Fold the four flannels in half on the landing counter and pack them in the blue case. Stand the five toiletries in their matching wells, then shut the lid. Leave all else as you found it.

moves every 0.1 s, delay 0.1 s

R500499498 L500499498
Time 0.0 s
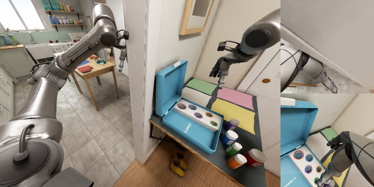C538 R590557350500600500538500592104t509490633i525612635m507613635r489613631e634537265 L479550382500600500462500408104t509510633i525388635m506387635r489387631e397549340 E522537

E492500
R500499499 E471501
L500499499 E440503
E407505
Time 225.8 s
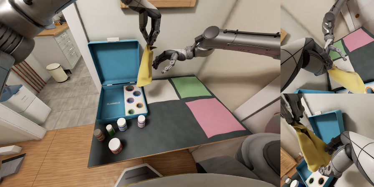C547 R523568361432557454443500582049t513518634i525584635m507584636r489584631e630528300 L507535358505600502405506469000t519450632i525442635m506442635r489446631e408519312 E488546

L499499498500501500500t501487494
Lt501487494
Lt501487494
Lt501487494
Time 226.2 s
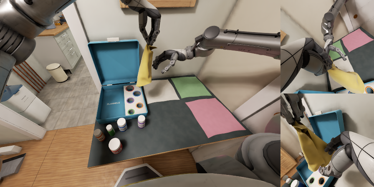C547 R523568361433557453443500582049t513518634i525584635m507584636r489584631e630528299 L507535358505600502405505470000t519450632i525442635m506442635r489446631e408519312 E488546

Lt501487494
Lt501487494
Lt501487494
L499499498t501487494
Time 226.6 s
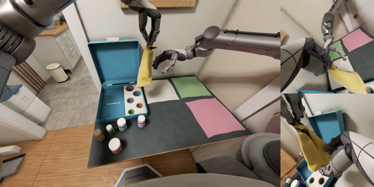C547 R523568361433557453443500582049t513518634i525584635m507584636r489584631e630528299 L507535358505600502405505470000t519450632i525442635m506442635r489446631e408519312 E488546

Lt501487494
Lt501487494
Lt501487494
Lt501487494
Lt501487494
Lt501487494
R499499499500499500500 Lt501487494
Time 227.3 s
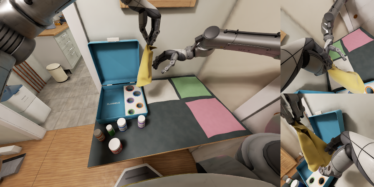C547 R523568361433557453443500582049t513518634i525584635m507584636r489584631e630528299 L507535358505600502405505470000t519450632i525442635m506442635r489446631e408519312 E488546

R498500499500498500500 Lt501487494
R497501499500497500500 Lt501487494
R495501499499495501500e494503510 Lt501487494
R494501498499494501500e492505513 Lt501487494
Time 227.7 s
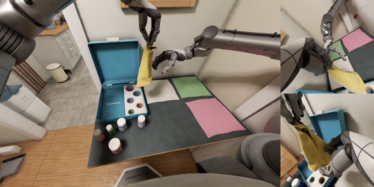C547 R522569361434557451440500580049t513518634i525584635m507584636r489584631e630529301 L507535358505600502405505470000t519450632i525442635m506442635r489446631e408519312 E488546

R493502499499493501500e492512515 Lt501487494
R493503498499492501500e491516517 Lt501487494
R493502498499492502500e491515516 Lt501487494
R492502498499492502500e491516515 Lt501487494
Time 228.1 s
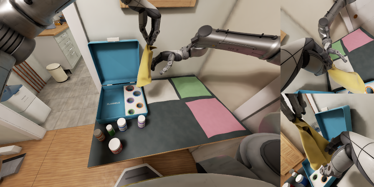C547 R520570360439555442431500573049t513518634i525584635m507584636r489584631e627533306 L507535358505600502405505470000t519450632i525442635m506442635r489446631e408519312 E488546

R491503498499492501500e489517517 Lt501487494
R491503498499492501500e489517516 Lt501487494
R491503498499493501500e489517515 Lt501487494
R491503496499493501500 Lt501487494
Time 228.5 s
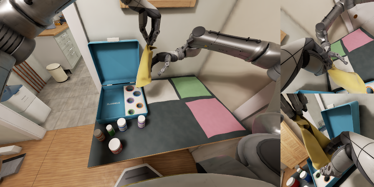C547 R517571360446552434423500564049t513518634i525584635m507584636r489584631e623539312 L507535358505600502405505470000t519450632i525442635m506442635r489446631e408519312 E488546

R491502494499494501500 Lt501487494
R491502493499496501500e493511508 Lt501487494
R492502492500497500500e494514508 Lt501487494
R493502492500497500500e495512506 Lt501487494
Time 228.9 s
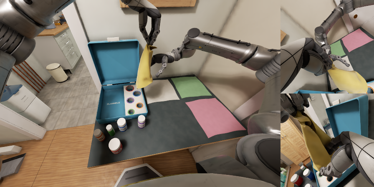C547 R513572357450551429418500557049t513518634i525584635m507584636r489584631e620543316 L507534358505600502405505470000t519450632i525442635m506442635r489446631e409519312 E488546

R495501494500498500500e496511505 Lt501487494
R496500496500499500500 Lt501487494
Lt501487494
Lt501487494
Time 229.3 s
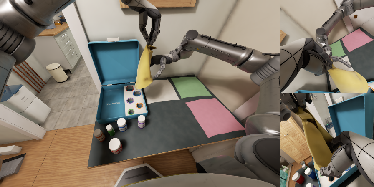C547 R512573356452551428417500555049t513518634i525584635m507584636r489584631e619548317 L507535358505600502405505470000t519450632i525442635m506442635r489446631e408519312 E488546

R499499498 Lt501487494
Lt501487494
Lt501487494
Lt501487494
Lt501487494
Rt501504500i500498500m500497500r500498500 Lt501487494
R499499498t501507500i500495500m500494500r500495500 Lt501487494
Rr500495500 Lt501487494
R500499498t501505500i500496500m500494500r500495500 Lt501487494
Rt501504500i500496500m500494500r500495500 Lt501487494
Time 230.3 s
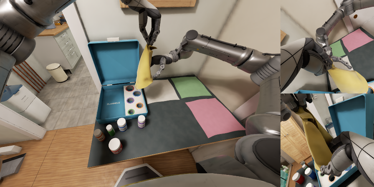C547 R511573355452551428417500555039t514524634i525579635m507579636r489580632e619548317 L507535358505600502405505470000t519450632i525442635m506442635r489446631e408519312 E488546

R499499498t501504500i500496500m500494500r500495500 Lt501487494
Rt501504500i500496500m500494500r500494500 Lt501487494
Rt501504500i500496500m500494500r500494500 Lt501487494
Rt501504500i500496500m500494499r500494500 Lt501487494
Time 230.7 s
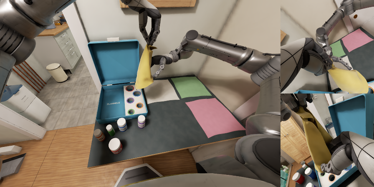C547 R512574355452551428417500555028t515529634i525575635m507571636r489573632e620548317 L507535358505600502405505470000t519450632i525442635m506442635r489446631e408519312 E488546

Rt501504500i500496500m500494499r500494500 Lt501487494
Rt501504500i500496500m500495500r500494500 Lt501487494
Rt501504500i500496500m500496500r500494500 Lt501487494
Rt501504500i500496500m500495500r500494500 Lt501487494
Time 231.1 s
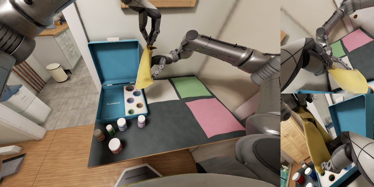C547 R512574355452551428417500555017t516534634i525569635m507564635r489566632e620548317 L507535358505600502405505470000t519450632i525442635m506442635r489446631e408519312 E488546

Rt501504500i500496500m500495500r500494500 Lt501487494
Rt501504500i500495500m500495500r500494500 Lt501487494
Rt501504500i500495500m500495500r500494500 Lt501487494
Rt501504500i500495500m500495500r500494500 Lt501487494
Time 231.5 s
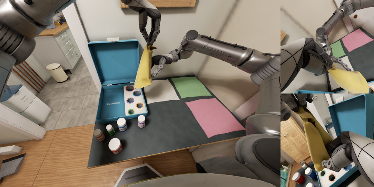C547 R512574355452551428417500555006t517539634i525564635m507558635r489558632e620548317 L507535358505600502405505470000t519450632i525442635m506442635r489446631e408519312 E488546

Rt501504500i500495500m500495500 Lt501487494
Rt501505500i500495500r500497499 Lt501487494
Rt501506500i500494500 Lt501487494
Rt501503499i500494499 Lt501487494
